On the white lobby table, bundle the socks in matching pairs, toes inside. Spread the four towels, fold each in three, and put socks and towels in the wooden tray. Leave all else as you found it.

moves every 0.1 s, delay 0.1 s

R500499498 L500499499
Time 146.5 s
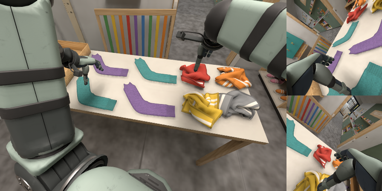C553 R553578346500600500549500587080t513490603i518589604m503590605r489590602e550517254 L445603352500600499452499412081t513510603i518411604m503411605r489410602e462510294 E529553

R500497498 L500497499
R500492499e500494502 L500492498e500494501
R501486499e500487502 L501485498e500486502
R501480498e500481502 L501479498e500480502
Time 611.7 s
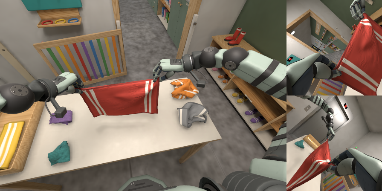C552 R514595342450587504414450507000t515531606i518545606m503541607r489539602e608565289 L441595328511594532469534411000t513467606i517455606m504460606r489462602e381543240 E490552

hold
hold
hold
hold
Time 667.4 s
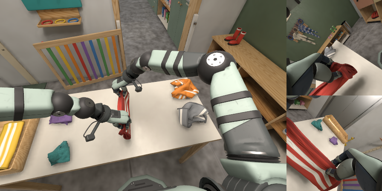C553 R471632352499600501400499496004t513524605i518541605m505541606r489539602e549558315 L479632307508600502402508481004t513471605i520454606m504455606r489459603e401544275 E490552

hold
hold
hold
hold
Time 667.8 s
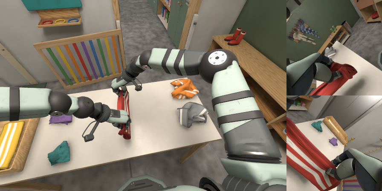C553 R471630351499600500400499496004t514524605i518541605m505541606r489539602e549557314 L479631307508600501402508481004t513471605i520454606m504455606r489459603e401543274 E490552

hold
hold
B500502500
B500506500
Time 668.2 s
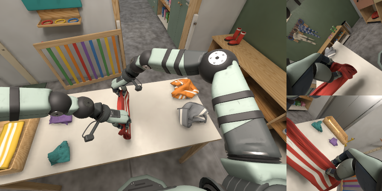C552 R471630351499600500400499496004t514524605i518541605m505541606r489539602e549557314 L479631307508600501402508481004t513471605i520454606m504455606r489459603e401543274 E490552

L500500499500499500500 B500513500
B500520500
L498500498500500500500 B500528500
B499534500
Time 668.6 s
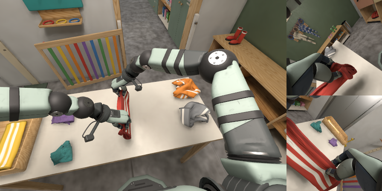C553 R470630351499600500400499496004t514524605i518541605m505541606r489539602e548557314 L478631307508600501402508480004t513471605i520454606m504455606r489459603e400543274 E490552

B499540499
B499545499
B500550500
B500555500
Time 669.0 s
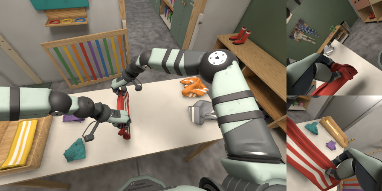C552 R471630351499600500400499496004t514524605i518541605m505541606r489539602e546557314 L479631307508600501402508481004t513471605i520454606m504455606r489459603e398543274 E490552

B499559499
B499563499
B499566500
B499567500
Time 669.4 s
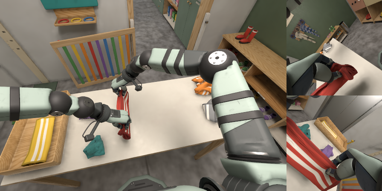C553 R471630351499600500400499496004t514524605i518541605m505541606r489539602e548557314 L479631307508600501402508481004t513471605i520454606m504455606r489459603e401543274 E490552

B499568500
B499569499
B499568499
B499568499
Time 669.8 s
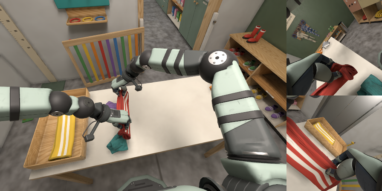C552 R471630351499600500400499496004t514524605i518541605m505541606r489539602e546557314 L479631307508600501402508481004t513471605i520454606m504455606r489459603e398543274 E490552

B500566500
B500563500
B499561500
B499557499
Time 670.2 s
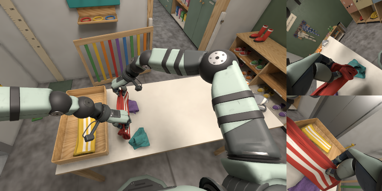C552 R471630351499600500400499496004t514524605i518541605m505541606r489539602e546557314 L479631307508600501402508481004t513471605i520454606m504455606r489459603e399543274 E490552

R501499499 B499551499
B500547500
B500541500
B500536500
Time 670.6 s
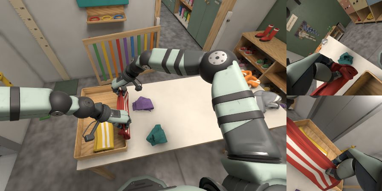C552 R471630351500600500400500496004t513524605i518541605m505541606r489539602e550557315 L479631307508600501402508481004t513471605i520454606m504455606r489459603e402543275 E490552

B499529499
B499523500
B500516500
B500508500
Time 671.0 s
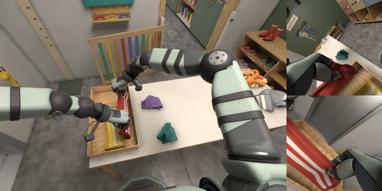C553 R471630351500600500400500496004t513524605i518541605m505541606r489539602e550557314 L479631307508600501402508481004t513471605i520454606m504455606r489459603e403543274 E490552

hold
hold
hold
hold
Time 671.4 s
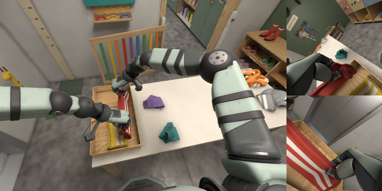C553 R471630351499600500400499496004t513524605i518541605m505541606r489539602e549557314 L479631307508600501402508481004t513471605i520454606m504455606r489459603e402543274 E490552

hold
hold
hold
hold
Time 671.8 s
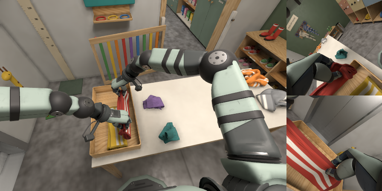C552 R471630351499600500400499496004t513524605i518541605m505541606r489539602e549557314 L479631307508600501402508481004t513471605i520454606m504455606r489459603e402543274 E490552

R501499499 L501499499 E501500
E515506
E538515
E558523
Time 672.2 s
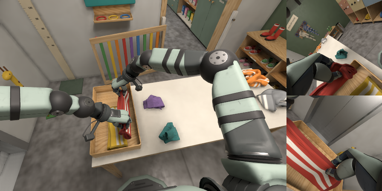C553 R472630351499600500400499497004t513524605i518541605m505541606r489539602e550557314 L480631307508600501402508482004t514471605i520454606m504455606r489459603e402543275 E491552

E559524
hold
hold
hold
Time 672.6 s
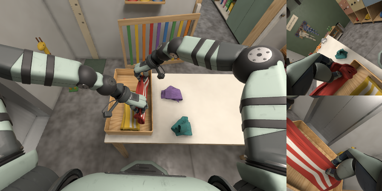C558 R500628355500600500402499519004t513524605i518541605m505541606r489539602e567555302 L497629311508600499400508504004t514471605i520454606m504455606r489459603e414541297 E503557

hold
hold
hold
hold
R501505498 L501506498
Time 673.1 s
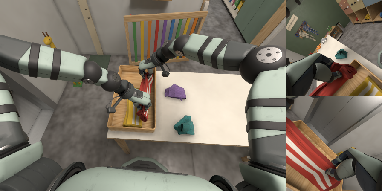C558 R503628355500600500402499521004t513524605i518541605m505541606r489539602e569555300 L499629311508600499401508506004t514471605i520454606m504455606r489459603e416541299 E505558

R502511498 L502512498
R502515498 L502515498
R502515499 L502514498
R502514498 L502514498
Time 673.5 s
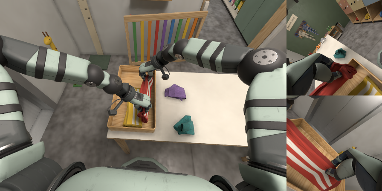C558 R503634355500600500402500521004t513524605i518541605m505541606r489539602e569558301 L500635310508600499401508506004t514471605i520454606m504455606r489459603e418544302 E505558

R502513498 L502514497500499500500
R502514497500499500500 L502514497
R502514498 L502514498
R501514498 L502514498
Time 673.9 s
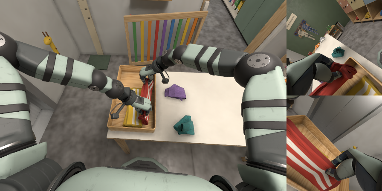C558 R504639355500600500402500521004t513524605i518541605m505541606r489539602e569561301 L501640310508600499400508506004t513471605i520454606m504455606r489459603e419547304 E505558

R501514498 L502514498
R502514498 L502514498
R502514498 L502513498
R500513499 L500513498
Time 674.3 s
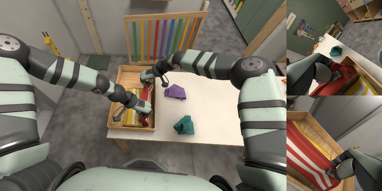C558 R504646354500600500402500521004t513524605i518541605m505541606r489539602e568564302 L501647310508600499400508506004t514471605i520454606m504455606r489460603e421552306 E505558

R498511499 L498512499
R497511499 L497511498
R496510499 L497510499
R492508499 L492508499
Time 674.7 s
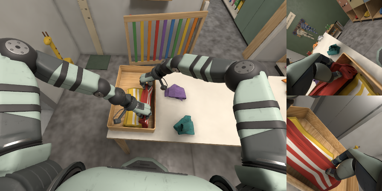C558 R503651354500600500402500521004t514524605i518541605m505541606r489539602e567568303 L501652309508600499400508506004t513471605i520454606m504455606r489459603e422555307 E505558

R487504500 L487505500
R484503500 L483503500
R483503499 L484503500
R486504499 L486504500e488506496
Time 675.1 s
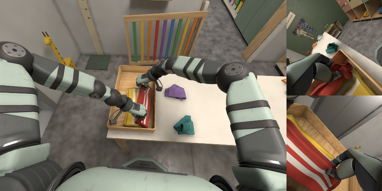C558 R497654355500600500402500520004t513524605i518541605m505541606r489539602e561571304 L494655310508600499400508506004t514471605i520454606m504455606r489460603e418557306 E505558

R488504500 L488504499
R490504500 L489504500
R490504499 L490505499
R490504499 L490505499
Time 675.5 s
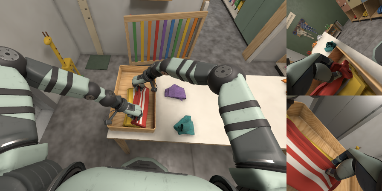C558 R493656355500600500402500521004t513524605i518541605m505541606r489539602e558573304 L490656310508600499400508506004t514471605i520454606m504455606r489460603e414559305 E505558

R490504499 L490504500
R494502500 L494502500
hold
hold
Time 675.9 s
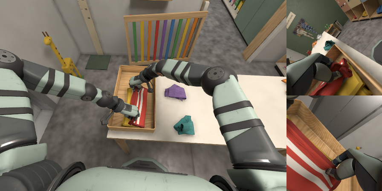C558 R489657355500600500402500521004t513524605i518541605m505541606r489539602e554575304 L486658311508600499400508506004t514471605i520454606m504455606r489460603e412560304 E505558

hold
hold
Rt503532486i497481490 Lt503468485i497518492r500502499
R500499499t501522492i499492496m498498497r499508501 L499499499t501480492i497508496m500501498r499494501
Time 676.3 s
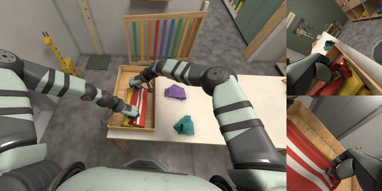C558 R489657355500600500402500520004t513524605i518541605m505541606r489539602e554575304 L486658311508600499400508506004t513471605i519454606m504455606r489460603e412560304 E505558

Rt500501499i500514502m498516501r499520502 Lt500504499i499490500m500490499r499479501
Rt499484500i501528501m498528500r500529500 Lt500521500i500477499m500474500r499474500
Rt499479500i499527499m500526500r501524499 Lt500524499m500477499r500477499
Rt499480500i498519498m500515499 Lt500521499i500481499r501487498
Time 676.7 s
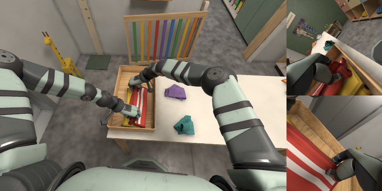C558 R489657355500600501402500521028t513519605i519559607m503561606r488561604e553575304 L486658311508600499400508506029t513480605i518440606m504439606r488439604e412560304 E505558

Rt500492499i499508498m500506499r501507499 Lt500509499i500492499m500494499r501493498
Rt500499500i499502500 Lt500502500i500497500m500498500
Li500501500
Lt500498500
hold
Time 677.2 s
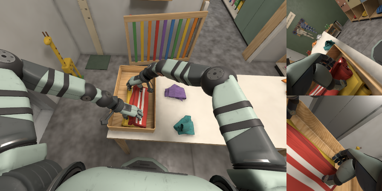C558 R489657355500600500402500520051t512507605i517571606m503571605r490572602e553575304 L486658311508600499400508506051t513493604i517429605m504429605r489429602e411560304 E505558

R500499498 Lt500499500
L500500499
R500499499
R500499499 L499499499
hold
R499499498
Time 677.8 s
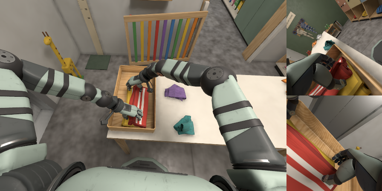C558 R489657355500600501402500520051t512507605i517571606m503571605r490572602e553575304 L486658311508600499400508506051t513492604i517429605m504429605r489429602e411560303 E505558

L500500499
R500499499 L499500499
hold
R500500499 L500499499
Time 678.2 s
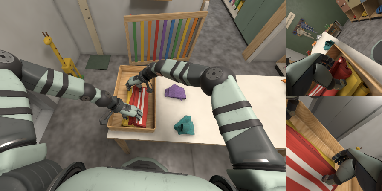C558 R488657355500600501402500520051t512507605i517571606m503571605r490572602e553575304 L485658311508600499400508506051t513492604i517429605m504429605r489429602e411560303 E505558

L500499499
R500498499 L500498499
R500493499 L500494499
R500488498 L500489499
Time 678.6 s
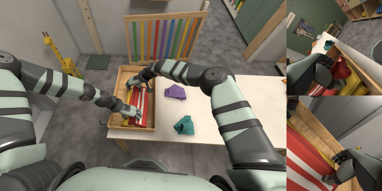C558 R488657355500600500402500520051t512507605i517571606m503571605r490572602e552575304 L485658311508600499400508506051t513492604i517429605m504429605r489429602e411559303 E505558

R500486498e502495500 L500486499
R500485499e502496501 L500486498
R501486499 L500486498
R501486499 L500486499
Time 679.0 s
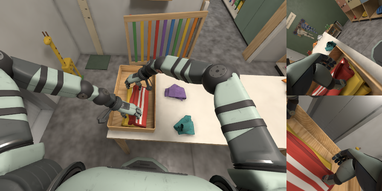C558 R487652355500600501402500521051t512507605i517571606m503571605r490572602e554572304 L484653311508600499400508506051t513492604i517429605m504429605r489429602e409555301 E505558

R500486498 L500487499
R500486499 L501487499
R501492498 L501492499
hold
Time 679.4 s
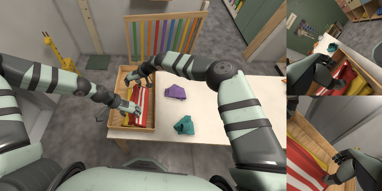C558 R487646355500600501402500521051t512507605i517571606m503571605r490572602e555568304 L484647311508600499400508506051t513492604i517429605m504429605r489429602e408551299 E505558

R501499499 L500499499
hold
R502499498t500501500m500498500r500498500 L500499500t500497500i500502500m500502500r500502500
R509499493500499499500t500505500i500496500m500495500r500495500 L498499505500500501500t500494500i500506500m500505500r500505500
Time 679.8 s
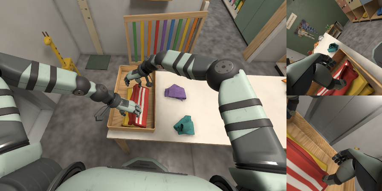C558 R487646355500600500402500521051t512507605i517571606m503571605r490572602e555568304 L484647311508600499400508506051t513492604i517429605m504429605r489429602e408551299 E505558

R517499489500498497500m500495500 L496499510501500502500
R521499486499497496500m500495500r500495500 L495499514501500503500t500495500i500505500m500505500r500505500
R522499486499498496500t500504500i501495500m500495500r500495500 L494499515500500503500t500496500i500505500m500505500r500505500
R521499486499498497500t500504500m500495500r500495500 L494499514500500503500t500496500i500505500m500505500r500505500
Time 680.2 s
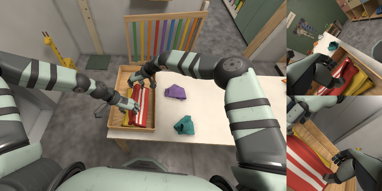C558 R493646352503600500402503518043t512511605i517568606m503566605r490567602e559565304 L482647315506600500400506506041t513487604i517435605m504433605r489434602e409550299 E505558

R520498486499498497500t500504500i500495500m500495500r500495500 L494499514500501503500t500496500i500504500m500505500r500505500
R520499486499497496500t500504500i500494500m500495500r500495500 L494499514501501503500i500504500m500505500r500505500
R520500486500497496500t500504500i500494500m500495500r500495500 L494500514501500503500t500496500i500504500m500505500r500505500
R512503487500498496500t500505500i500494500m500495500r500495500 L496503512i500504500m500505500r500505500
